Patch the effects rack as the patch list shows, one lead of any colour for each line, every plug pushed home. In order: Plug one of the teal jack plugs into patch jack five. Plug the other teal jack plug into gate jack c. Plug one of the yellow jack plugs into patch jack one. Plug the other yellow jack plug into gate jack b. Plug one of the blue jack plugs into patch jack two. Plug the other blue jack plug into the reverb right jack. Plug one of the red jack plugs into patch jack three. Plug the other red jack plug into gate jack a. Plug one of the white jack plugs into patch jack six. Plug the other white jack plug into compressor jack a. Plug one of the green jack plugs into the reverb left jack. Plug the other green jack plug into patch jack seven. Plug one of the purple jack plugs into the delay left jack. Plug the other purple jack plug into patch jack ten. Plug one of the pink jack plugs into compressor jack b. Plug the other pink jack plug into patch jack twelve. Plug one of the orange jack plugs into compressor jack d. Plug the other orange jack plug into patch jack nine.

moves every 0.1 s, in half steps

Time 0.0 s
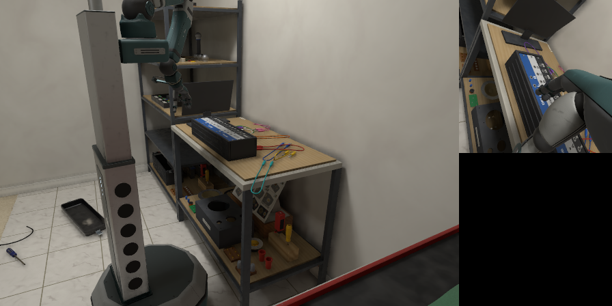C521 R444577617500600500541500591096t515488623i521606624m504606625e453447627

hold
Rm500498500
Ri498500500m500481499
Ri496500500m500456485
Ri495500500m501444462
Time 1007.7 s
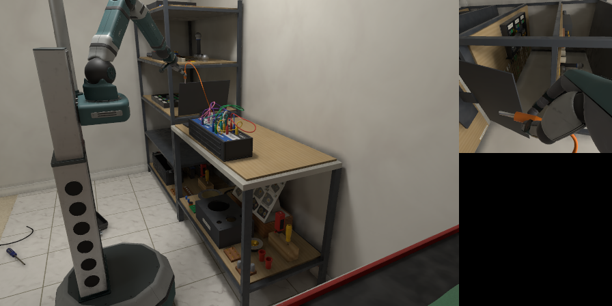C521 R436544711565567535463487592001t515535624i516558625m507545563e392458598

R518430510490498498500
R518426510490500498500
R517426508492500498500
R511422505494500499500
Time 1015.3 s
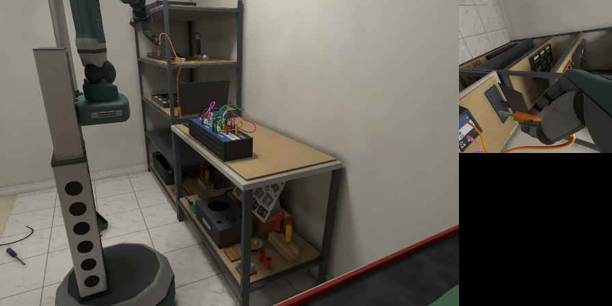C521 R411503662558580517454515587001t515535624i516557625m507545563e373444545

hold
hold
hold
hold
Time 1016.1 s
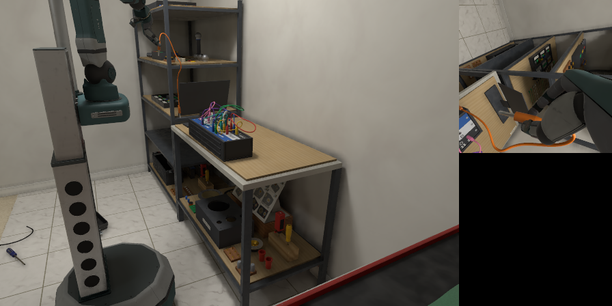C521 R411503662558580517454515587001t515535623i516557625m507545563e373444545

hold
hold
hold
hold
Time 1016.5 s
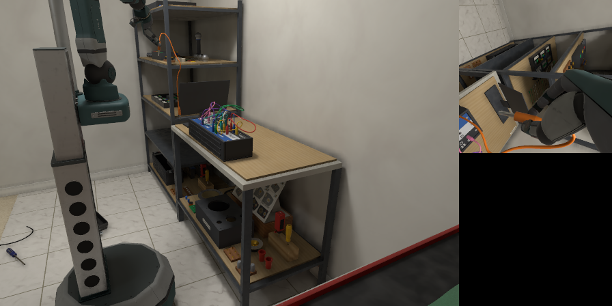C521 R411503662558580517454515587001t515535623i516557625m507545563e373444545

hold
hold
hold
hold
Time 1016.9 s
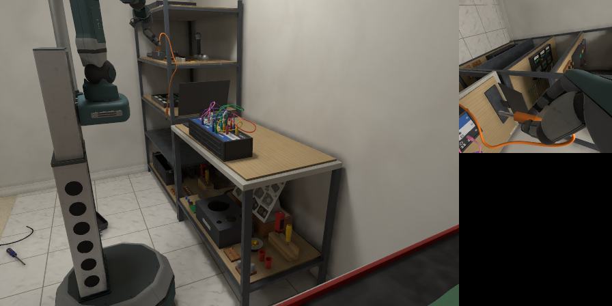C521 R411503662558580517454515587001t515535623i516557625m507545563e373444545

hold
hold
hold
hold
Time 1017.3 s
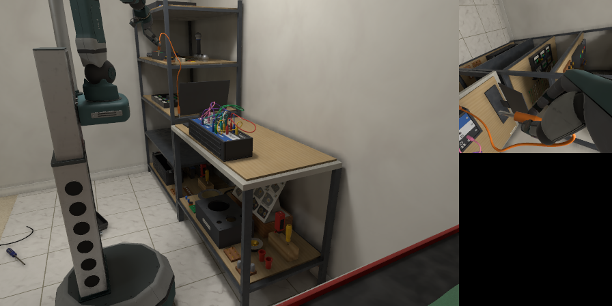C521 R411503662558580517454515587001t515535623i516557625m507545563e373444545

hold
hold
hold
hold
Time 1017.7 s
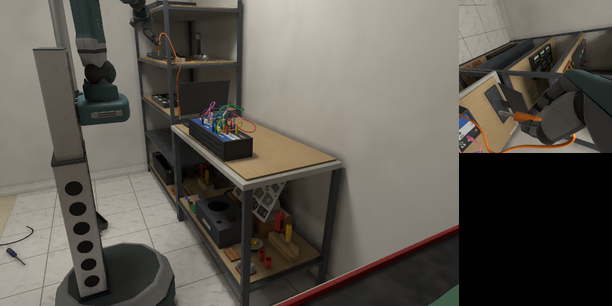C521 R411503662558580517454515587001t515535623i516557625m507545563e373444545

hold
hold
hold
hold
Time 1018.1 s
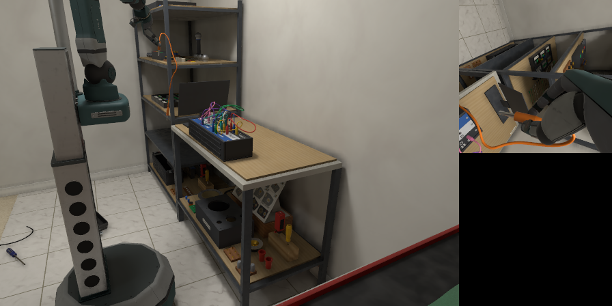C521 R411503662558580517454515587001t515535623i516557625m507545563e373444545

hold
hold
hold
hold
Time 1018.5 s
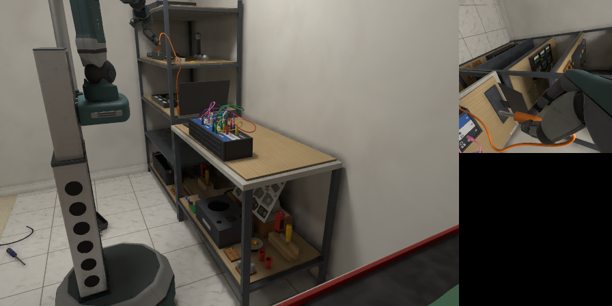C521 R411503662558580517454515587001t515535623i516557625m507545563e373444545

hold
hold
hold
hold
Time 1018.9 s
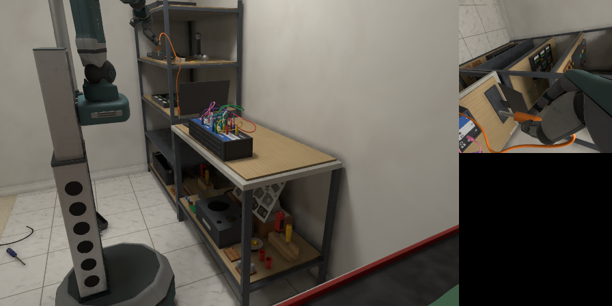C521 R411503662558580517454515587001t515535623i516557625m507545563e373444545

hold
hold
hold
hold
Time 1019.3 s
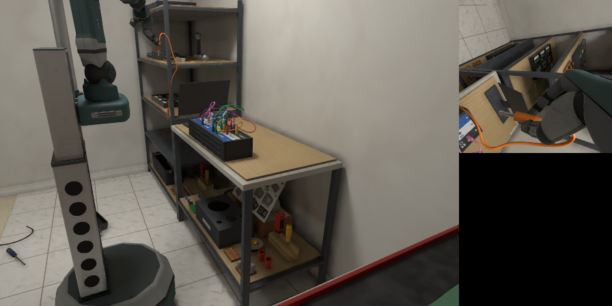C521 R411503662558580517454515587001t515535623i516557625m507545563e373444545

Rt503521492
hold
hold
hold
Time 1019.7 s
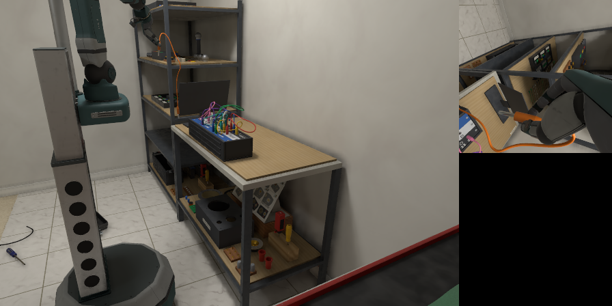C521 R411503662558580517454515587001t516535624i516557625m507545563e373444545

hold
hold
hold
hold
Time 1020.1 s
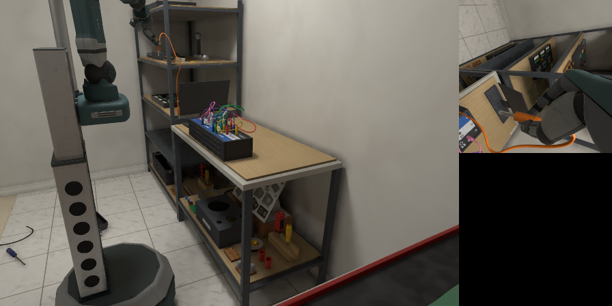C521 R411503662558580517454515587001t516535624i516557625m507545563e373444545

hold
hold
hold
hold
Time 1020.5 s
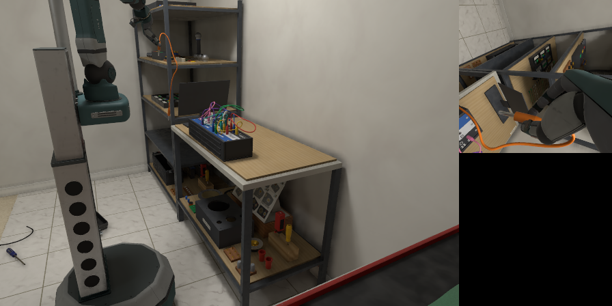C521 R411503662558580517454515587001t516535624i516557625m507545563e373444545

hold
hold
hold
hold
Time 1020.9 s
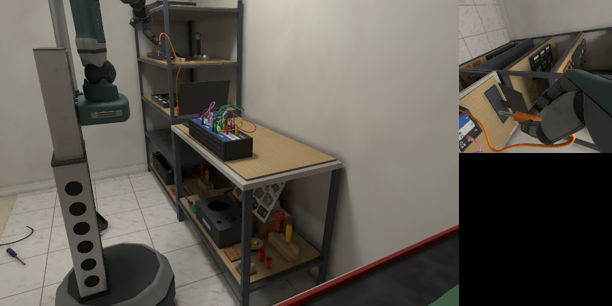C521 R411503662558580517454515587001t516535624i516557625m507545563e373444545

hold
hold
hold
hold
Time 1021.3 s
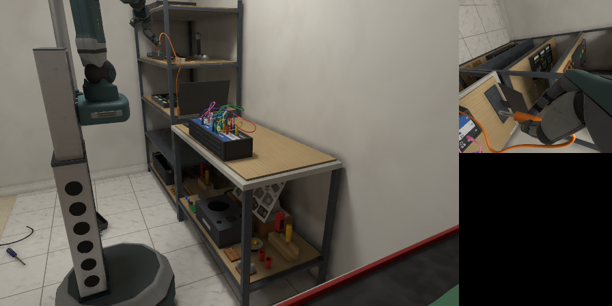C521 R411503662558580517454515587001t516535624i516557625m507545563e373444545

hold
hold
hold
hold
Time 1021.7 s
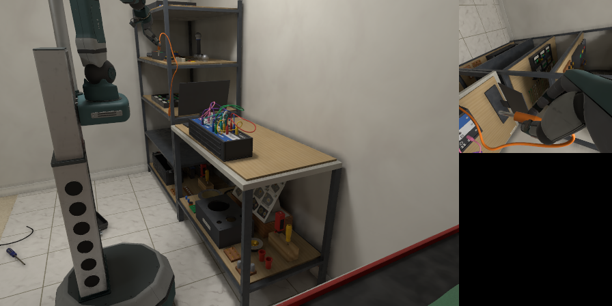C521 R411503662558580517454515587001t516535624i516557625m507545563e373444545

hold
hold
hold
hold
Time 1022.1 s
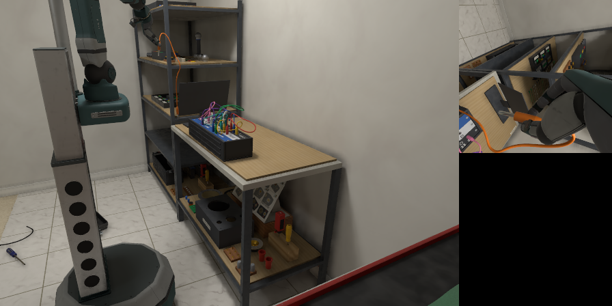C521 R411503662558580517454515587001t516535624i516557625m507545563e373444545

hold
hold
hold
hold
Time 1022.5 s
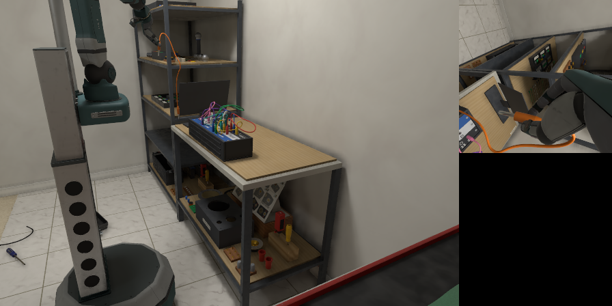C521 R411503662558580517454515587001t516535624i516557625m507545563e373444545

hold
hold
hold
hold
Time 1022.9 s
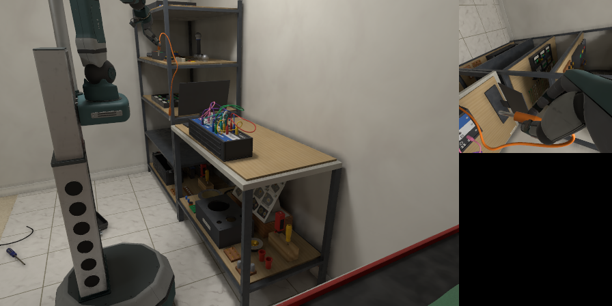C521 R411503662558580517454515587001t516535624i516557625m507545563e373444545

hold
hold
hold
hold
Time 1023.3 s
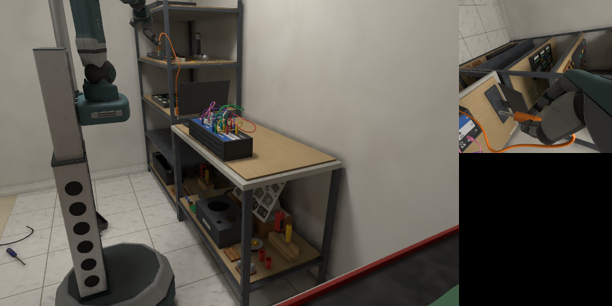C521 R411503662558580517454515587001t516535624i516557625m507545563e373444545

hold
hold
hold
hold
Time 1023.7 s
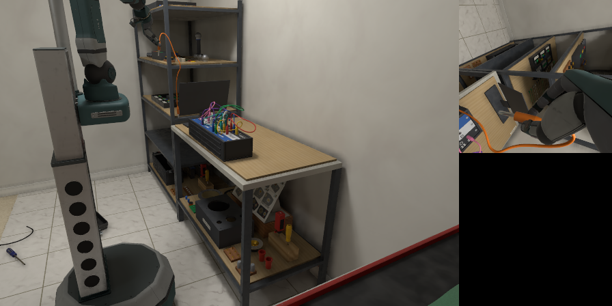C521 R411503662558580517454515587001t516535624i516557625m507545563e373444545

hold
hold
hold
hold
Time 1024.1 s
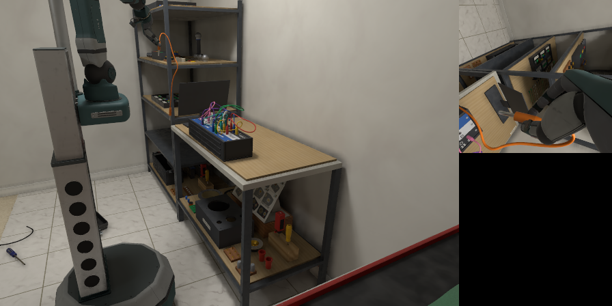C521 R411503662558580517454515587001t516535624i516557625m507545563e373444545

hold
hold
hold
hold
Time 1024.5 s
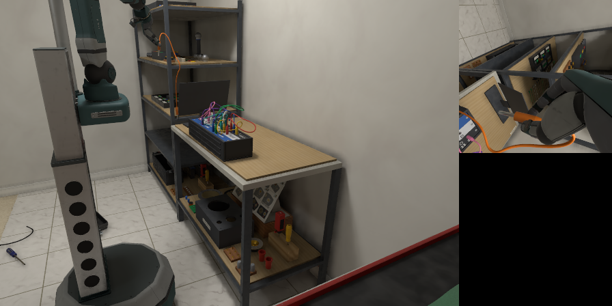C521 R411503662558580517454515587001t516535624i516557625m507545563e373444545

hold
hold
hold
hold
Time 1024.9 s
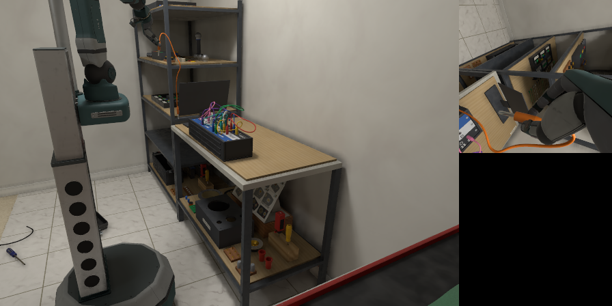C521 R411503662558580517454515587001t516535624i516557625m507545563e373444545

hold
hold
hold
hold
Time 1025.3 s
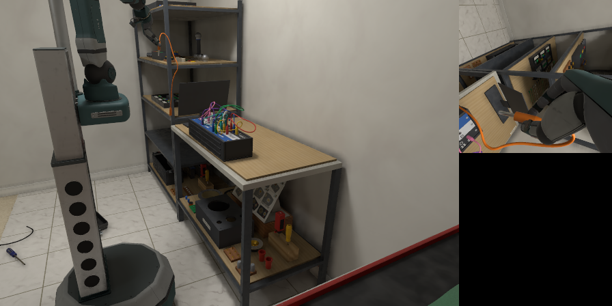C521 R411503662558580517454515587001t516535624i516557625m507545563e373444545

hold
hold
hold
hold
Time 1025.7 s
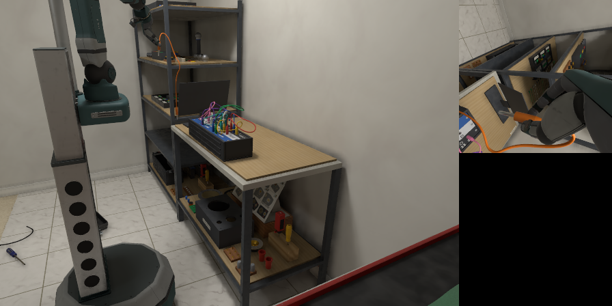C521 R411503662558580517454515587001t516535624i516557625m507545563e373444545

hold
hold
hold
R501534496509500498500
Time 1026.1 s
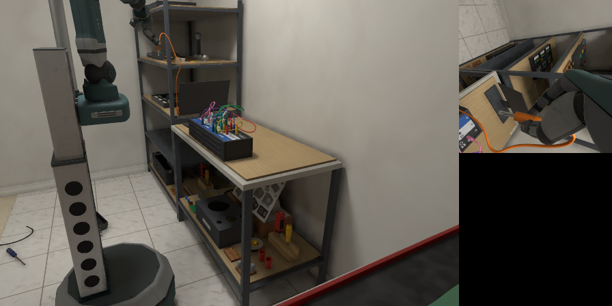C521 R411503662558580517454515587001t516535624i516557625m507545563e373444545

R502568490515500495500
R503588486520500492500
R503588488520500492500
R504592493520500494500
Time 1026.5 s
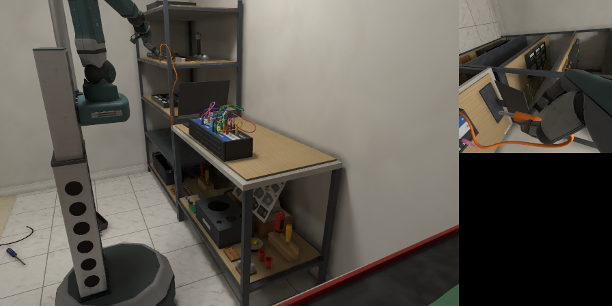C521 R412517661561576525454507589001t516535624i516557625m507545563e373444543

R507596495516500493500
R510600500511502494500
R515604507507502497500
R521604515502504498500
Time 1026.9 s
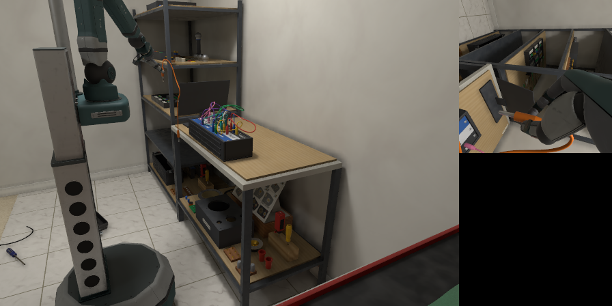C521 R414539661564570532456500590001t516535624i516557625m507545563e376443555

R528602521500506500500
R543592530500508500500
R559578538502510498500
R574562547504512499500
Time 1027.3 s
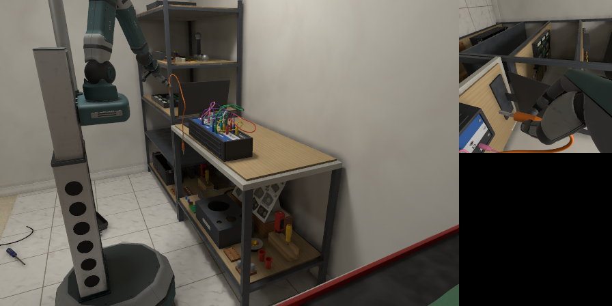C521 R422558667565570529460499592001t516535624i516557625m507545563e384447578

R583550551505512497500
R587542552505512497500
R589540550505512497500
R588542548504512499500
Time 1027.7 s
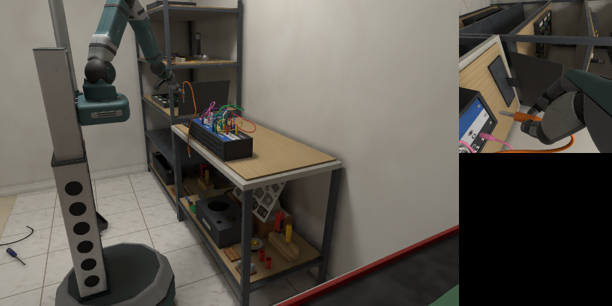C521 R439569677569568525469497595001t516535624i516557625m507545563e395456595

R586542545502512498500
R589538534502512498500
R587536521500512498500
R571546511500510500500
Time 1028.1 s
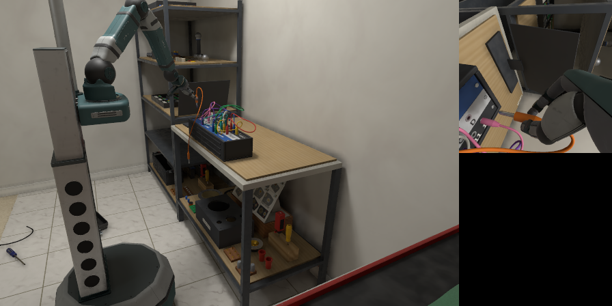C521 R457577684571568519477496597001t516535624i516557625m507545563e405466604

R550556507500508500500
R528562504
R516556503
R506536501
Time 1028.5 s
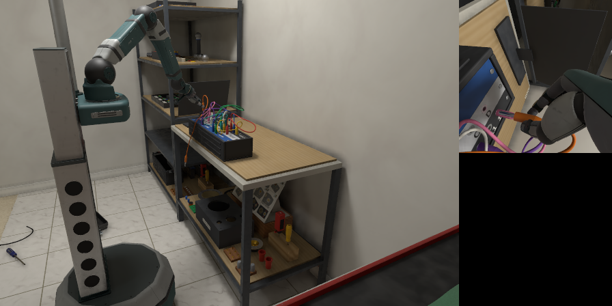C521 R464589685571568517480497598001t516535624i516557625m507545563e411476611

hold
hold
hold
hold
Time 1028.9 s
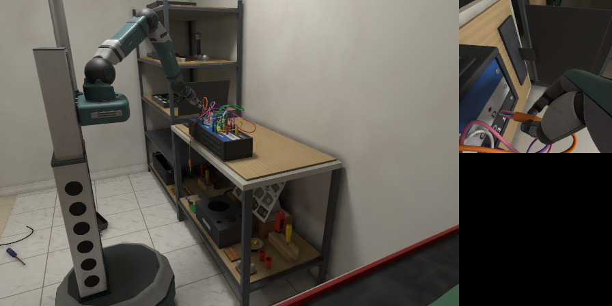C521 R464591685572568517480496598001t516535624i516557625m507545563e412477611

hold
hold
hold
hold
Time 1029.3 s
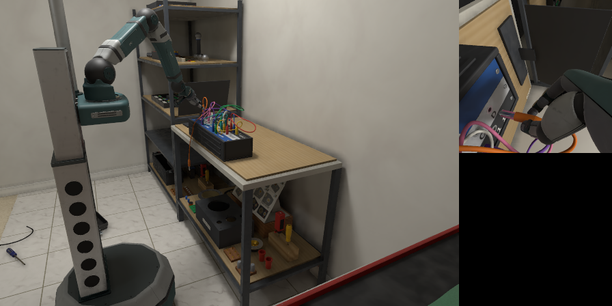C521 R464591685572568517480497598001t516535624i516557625m507545563e412477611

hold
hold
hold
hold
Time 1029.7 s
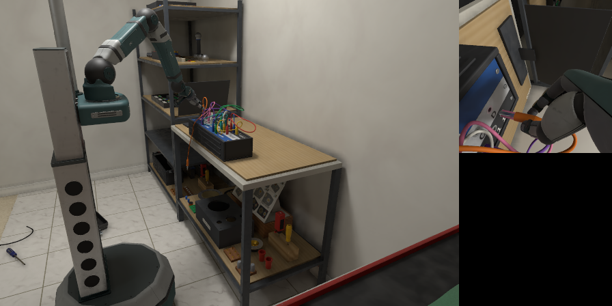C521 R464591685572568517480497598001t516535624i516557625m507545563e412477611

hold
hold
hold
hold
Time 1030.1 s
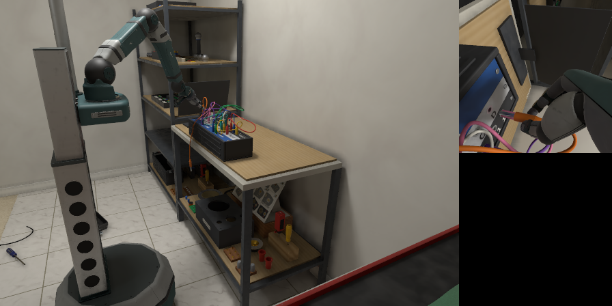C521 R464591685572568517480497598001t516535624i516557625m507545563e412477611

hold
hold
hold
hold
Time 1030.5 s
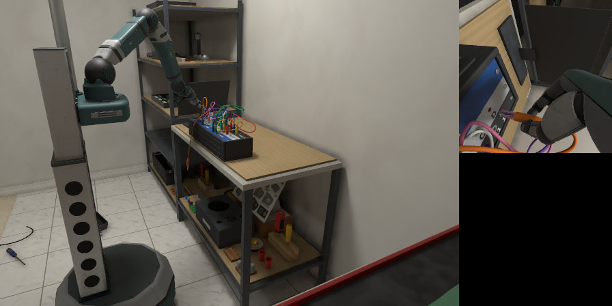C521 R464591685572568517480497598001t516535624i516557625m507545563e412477611

hold
hold
hold
hold
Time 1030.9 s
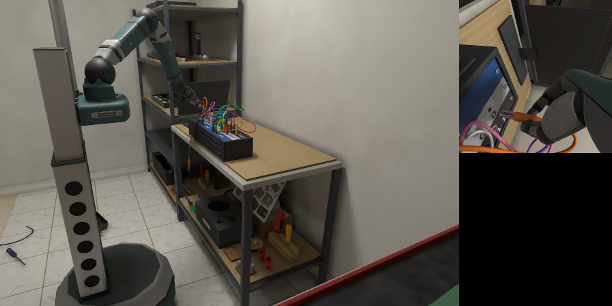C521 R464591685572568517480497598001t516535624i516557625m507545563e412477611

hold
hold
R502508500500502502500
R503514503499502504500
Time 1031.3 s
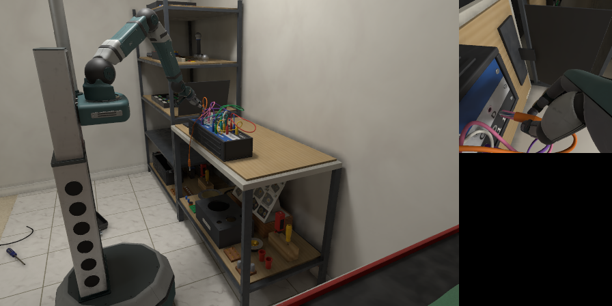C521 R465592685571568516481496598001t516535624i516557625m507545563e412477612

R503518503499502506500
R503516503499502506500
R502516500
R500516500
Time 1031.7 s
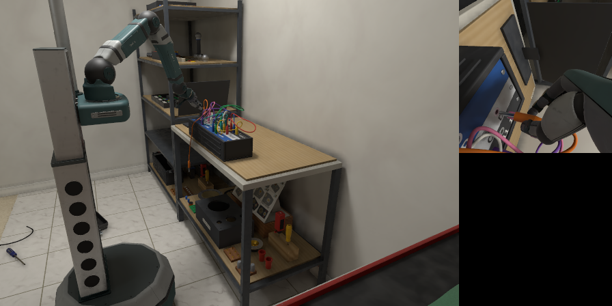C521 R465595686569571515483497598001t516535624i516557625m507545563e413480613

R500516500
R500514500
hold
R500502500500500500500
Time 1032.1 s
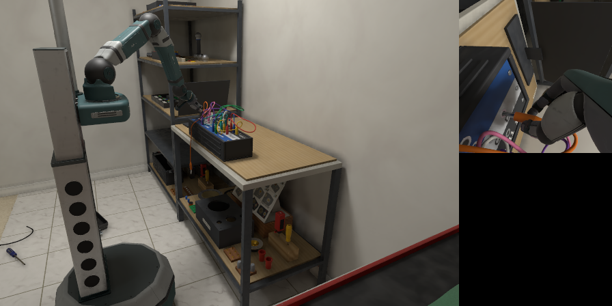C521 R465598686569571515482497598001t516535624i516557625m507545563e414482614

hold
hold
hold
hold
